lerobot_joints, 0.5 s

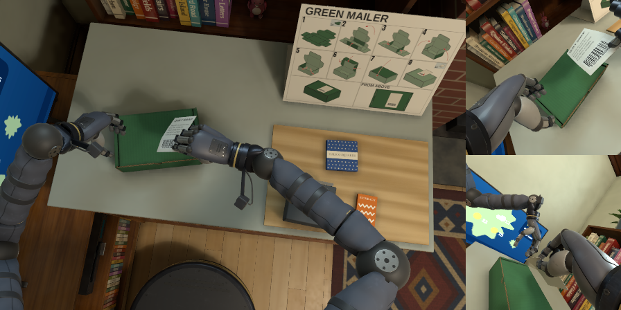R joints 84 37 -104 88 22 30 58, 561 31 355, 14 76 -64, 11 63 77, 0, tips 15 39 124, 16 53 125, 6 44 73, -10 40 65, -21 39 58. L joints 45 36 -27 100 54 -91 26, 572 206 306, -18 -17 -97, -97 21 14, 49, tips 15 -15 124, 21 -79 125, 4 -80 125, -12 -80 122, -27 -82 109. Torso joints 652. Base. Camera 351 -127 1214, 24 3 -97, 11 -99 0
{"right_j1.pos": 83.9, "right_j2.pos": 36.8, "right_j3.pos": -104.3, "right_j4.pos": 88.3, "right_j5.pos": 22.2, "right_j6.pos": 30.3, "right_j7.pos": 58.1, "right_grip.pos": 0, "right_thumb_x.pos": 15.1, "right_thumb_y.pos": 38.5, "right_thumb_z.pos": 124.2, "right_index_x.pos": 16.3, "right_index_y.pos": 53.5, "right_index_z.pos": 125.5, "right_middle_x.pos": 6.5, "right_middle_y.pos": 43.7, "right_middle_z.pos": 72.7, "right_ring_x.pos": -9.9, "right_ring_y.pos": 39.9, "right_ring_z.pos": 64.6, "right_little_x.pos": -21.0, "right_little_y.pos": 38.8, "right_little_z.pos": 58.5, "left_j1.pos": 44.9, "left_j2.pos": 35.9, "left_j3.pos": -27.3, "left_j4.pos": 100.1, "left_j5.pos": 53.5, "left_j6.pos": -91.2, "left_j7.pos": 25.8, "left_grip.pos": 51, "left_thumb_x.pos": 15.2, "left_thumb_y.pos": -14.9, "left_thumb_z.pos": 124.4, "left_index_x.pos": 20.8, "left_index_y.pos": -79.1, "left_index_z.pos": 125.5, "left_middle_x.pos": 3.8, "left_middle_y.pos": -79.6, "left_middle_z.pos": 125.1, "left_ring_x.pos": -12.3, "left_ring_y.pos": -80.0, "left_ring_z.pos": 121.9, "left_little_x.pos": -27.2, "left_little_y.pos": -81.9, "left_little_z.pos": 109.2, "t1.pos": 651.7, "forward.pos": 0.0, "left.pos": 0.0, "turn_left.pos": 0.0}

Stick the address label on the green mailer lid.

{"right_j1.pos": 85.9, "right_j2.pos": 22.8, "right_j3.pos": -109.6, "right_j4.pos": 63.6, "right_j5.pos": 16.5, "right_j6.pos": 57.7, "right_j7.pos": 67.3, "right_grip.pos": 0, "right_thumb_x.pos": 15.3, "right_thumb_y.pos": 38.3, "right_thumb_z.pos": 123.8, "right_index_x.pos": 16.3, "right_index_y.pos": 53.1, "right_index_z.pos": 125.3, "right_middle_x.pos": 6.5, "right_middle_y.pos": 43.7, "right_middle_z.pos": 73.1, "right_ring_x.pos": -10.0, "right_ring_y.pos": 39.9, "right_ring_z.pos": 64.9, "right_little_x.pos": -21.4, "right_little_y.pos": 38.8, "right_little_z.pos": 59.0, "left_j1.pos": 44.9, "left_j2.pos": 35.9, "left_j3.pos": -27.3, "left_j4.pos": 100.3, "left_j5.pos": 53.5, "left_j6.pos": -91.3, "left_j7.pos": 25.9, "left_grip.pos": 52, "left_thumb_x.pos": 15.4, "left_thumb_y.pos": -14.6, "left_thumb_z.pos": 124.4, "left_index_x.pos": 20.8, "left_index_y.pos": -79.3, "left_index_z.pos": 125.5, "left_middle_x.pos": 3.7, "left_middle_y.pos": -79.4, "left_middle_z.pos": 125.1, "left_ring_x.pos": -12.4, "left_ring_y.pos": -80.4, "left_ring_z.pos": 121.8, "left_little_x.pos": -28.0, "left_little_y.pos": -81.9, "left_little_z.pos": 109.2, "t1.pos": 651.7, "forward.pos": 0.0, "left.pos": 0.0, "turn_left.pos": 0.0}
